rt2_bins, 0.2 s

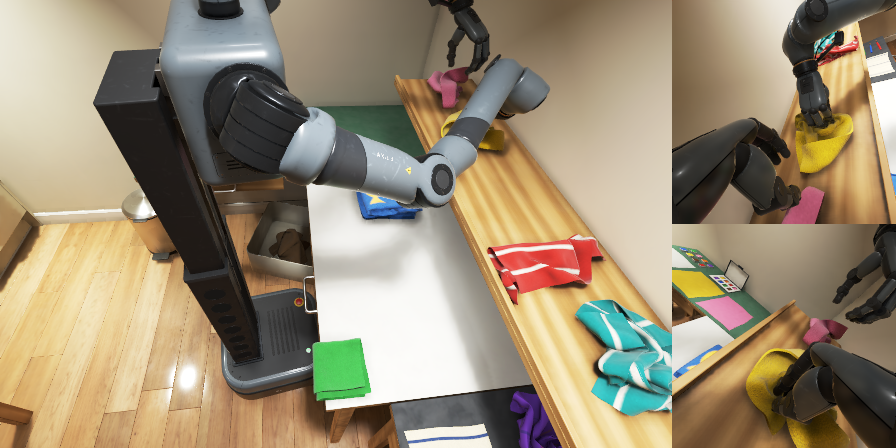R 641 45 1191, 0 0 -100, 7 100 0, 3, tips 17 34 124, 24 52 125, 6 56 125, -14 58 121. L 673 222 1312, 0 0 -100, -56 83 0, 40, tips 17 -19 123, 26 -75 124, 6 -75 124, -15 -75 121. Base. Camera 73 -602 1721, 19 61 -77, 97 -24 5

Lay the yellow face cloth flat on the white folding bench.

0 128 127 128 128 128 128 253 128 131 128 128 128 128 128 125 127 128 125 128 128 128 128 128 128 128 149 128 128 128 128 128 128 128 128 128 128 128 128 128 128 128
